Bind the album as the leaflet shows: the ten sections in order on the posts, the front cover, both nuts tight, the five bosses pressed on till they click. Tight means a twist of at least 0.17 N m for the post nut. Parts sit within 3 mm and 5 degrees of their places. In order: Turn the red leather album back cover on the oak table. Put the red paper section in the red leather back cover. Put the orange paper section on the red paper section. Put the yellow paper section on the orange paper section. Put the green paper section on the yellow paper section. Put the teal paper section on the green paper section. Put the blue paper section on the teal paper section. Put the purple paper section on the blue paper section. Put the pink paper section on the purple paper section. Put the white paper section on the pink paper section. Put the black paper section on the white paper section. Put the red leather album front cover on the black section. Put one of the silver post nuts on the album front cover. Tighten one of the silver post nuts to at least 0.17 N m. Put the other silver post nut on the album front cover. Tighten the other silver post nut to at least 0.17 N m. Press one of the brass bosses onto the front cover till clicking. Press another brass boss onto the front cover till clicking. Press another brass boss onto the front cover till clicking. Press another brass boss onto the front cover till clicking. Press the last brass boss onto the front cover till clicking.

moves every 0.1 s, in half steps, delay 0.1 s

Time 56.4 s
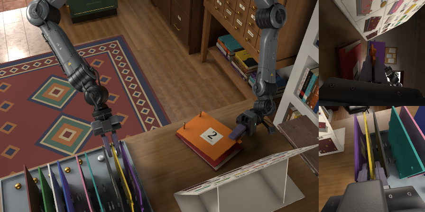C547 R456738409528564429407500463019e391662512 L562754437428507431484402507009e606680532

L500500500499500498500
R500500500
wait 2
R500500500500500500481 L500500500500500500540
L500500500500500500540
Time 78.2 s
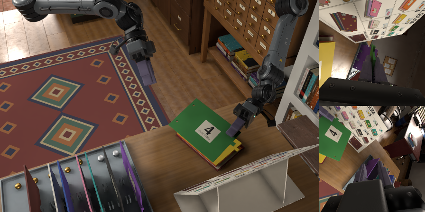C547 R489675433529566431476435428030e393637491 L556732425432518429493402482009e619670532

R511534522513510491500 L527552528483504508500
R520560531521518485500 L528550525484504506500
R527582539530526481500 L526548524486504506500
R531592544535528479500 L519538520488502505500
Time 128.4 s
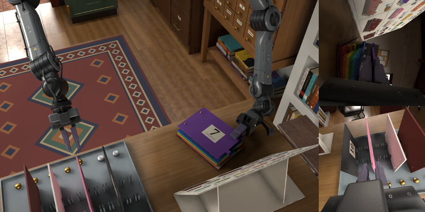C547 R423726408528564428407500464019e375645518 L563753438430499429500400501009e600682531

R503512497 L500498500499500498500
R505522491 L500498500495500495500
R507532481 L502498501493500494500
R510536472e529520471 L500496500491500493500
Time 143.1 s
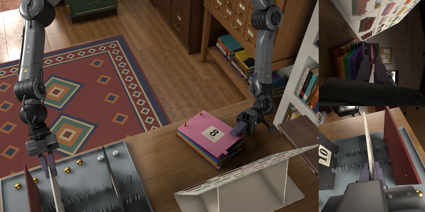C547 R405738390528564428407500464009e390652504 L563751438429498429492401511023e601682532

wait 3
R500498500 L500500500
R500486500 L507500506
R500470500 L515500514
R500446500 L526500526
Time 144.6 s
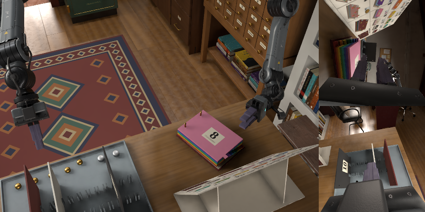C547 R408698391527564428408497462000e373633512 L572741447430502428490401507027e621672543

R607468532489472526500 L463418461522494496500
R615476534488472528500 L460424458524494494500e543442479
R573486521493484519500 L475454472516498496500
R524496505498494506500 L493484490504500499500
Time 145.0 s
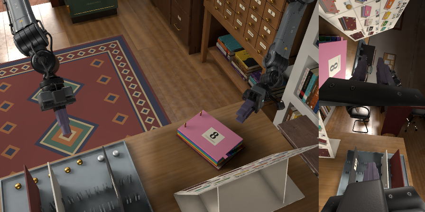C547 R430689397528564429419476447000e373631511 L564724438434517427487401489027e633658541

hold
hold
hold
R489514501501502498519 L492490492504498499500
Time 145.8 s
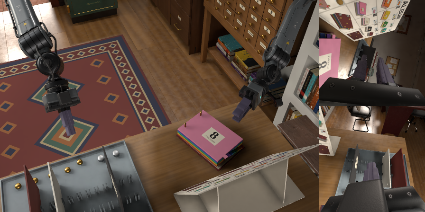C547 R426697399528565429417479448000e372634514 L558716431437528427484404477027e635653536

R433576508504514487500 L454448450529492494500
R438572507506512487500 L452448449529492492500
R443568505504512487500 L452448449531492492500
R443564505503512488500 L452450447531492492500
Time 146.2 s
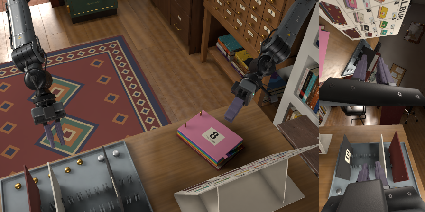C547 R414712400528564429411489455019e372638516 L549706422443545431482411458027e633652527

R446560506505512489500 L452450449529494492500
R460544503503510490500 L451450451529494494500
R475530501502506494500 L455452454529492494500
R487516503 L464462465522494494500
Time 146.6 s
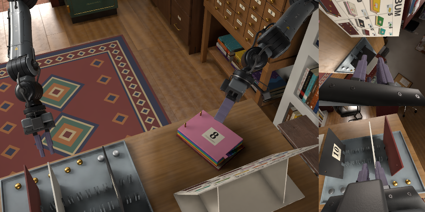C547 R402725401528564428407499463019e375643517 L537693409450564441481426436027e621648504

R496504501 L475474476516496494500
L488488490
R500500500 L497496497
hold
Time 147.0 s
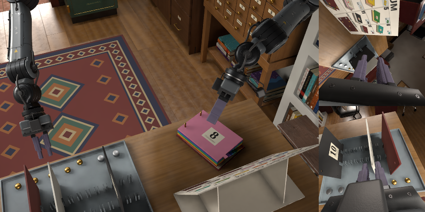C547 R401726401527564428407499464019e375644517 L533688405454571447480433429027e615645497

hold
R501506496
R504516493502500499500e510502486
R508528486
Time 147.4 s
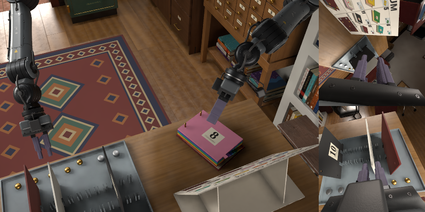C547 R401727400527564428407499464019e376644515 L533688405454571447480433429027e615645497

R508534477502500501500
R514538471502500501500
R514536464
R512530470
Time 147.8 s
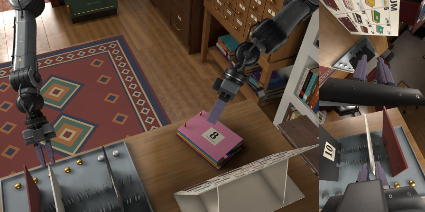C547 R403735395528565429407500464019e384649508 L533688405454571447480433429027e615645497

R508520479
R503510490
hold
hold
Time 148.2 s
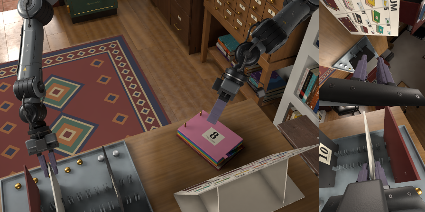C547 R405738391528565429407500464019e388651504 L533688405454571447480433429027e615645497

R498500499500500500481 L500500500502500501513
hold
hold
hold
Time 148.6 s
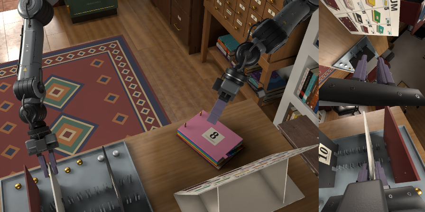C547 R405738391528565429407500464015e388651504 L533688405454571447480433428027e615645497

hold
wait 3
R500498500
R500486500
R500470500 L500502500
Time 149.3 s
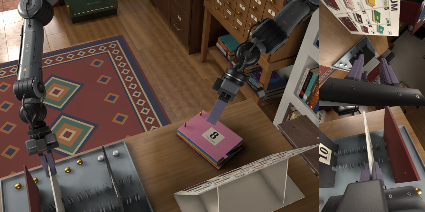C547 R405738391528565429407500464009e388651504 L533688405454571447480433428040e615645497

R501446498
R501422498
R501400496
R502388494498500499500e458446517
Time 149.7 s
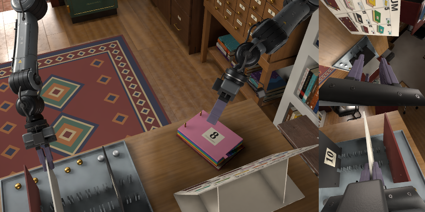C547 R405727391527565429407500464009e382646507 L533689405454571447480433428040e615645497

R504384495e463444514
R509386496498498501500
R532402505494492507500
R562428515492484514500
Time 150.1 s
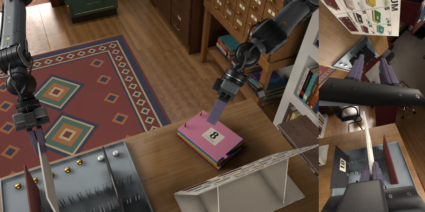C547 R407700390527565429407498463009e373633512 L533689405453571447480433428040e615645497

R592454526490478520500
R610468531489474526500
R619474533488472530500
R621476534488472530500e512498479
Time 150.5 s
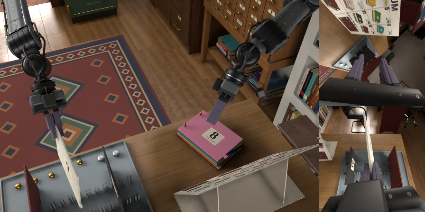C547 R424691395528564429415482451009e372631512 L533689405454571447480433428040e615645497

R619480533488472528500e519498470
R616484532488472528500
R614492532488472528500
R614502532488472528500
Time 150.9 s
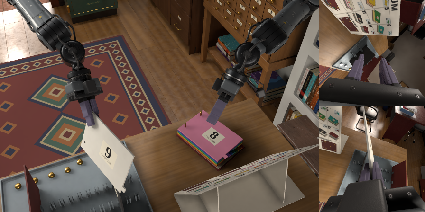C547 R450686403528564429434459437009e376632506 L533689405454571447480433428040e615645497

R614504530489472526500
R614504530489474526500e554512449
R612504531488474528500e561508446
R606504530489476526500e564510449 L499502498
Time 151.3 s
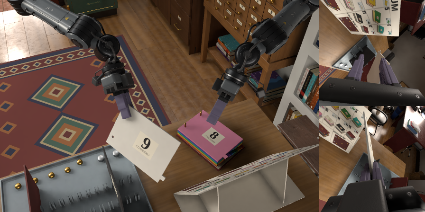C547 R475687410529564429458442430009e386635496 L533689405454571447480433428040e615645497

R583504523493482519500e554508461 L494510492
R556502516494486513500 L486522484
R527500508 L473536472
L468548466
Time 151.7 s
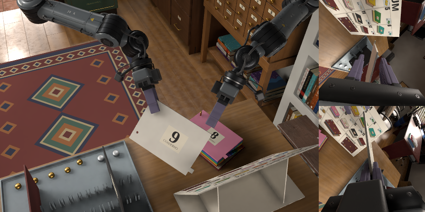C547 R495688415530564429479432429009e398637486 L531692402453571447480433428040e611647495

R500500500500500500500 L471540469
L481528478
L493514490
hold
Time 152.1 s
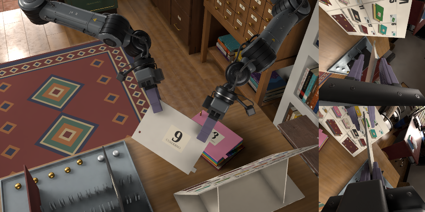C547 R495688415529565429480432429009e399637486 L525700396453571447480434428040e604649492

hold
hold
L500500500500500500460
hold
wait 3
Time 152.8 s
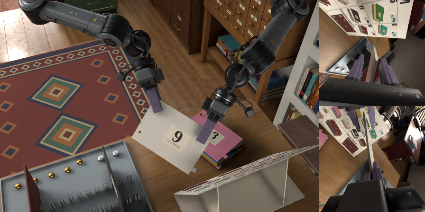C547 R495688415529565430479432429009e399637486 L525700396453571447480433428034e604649492

hold
hold
hold
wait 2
R501498498500500500521
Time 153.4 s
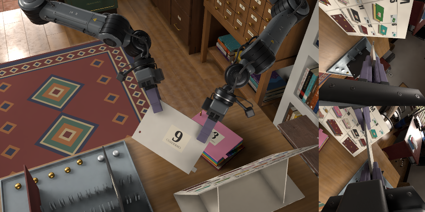C547 R495688415530565430480432429009e399637486 L525700396453571447480433428009e604649492

hold
R500498500498502499500
R500500500
hold
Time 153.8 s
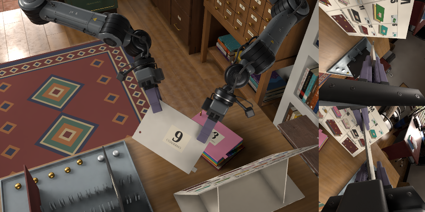C547 R495688415529565429480432429030e399637486 L525700396454571447480434428009e604649492

hold
R496494507
R492484521
R486470536
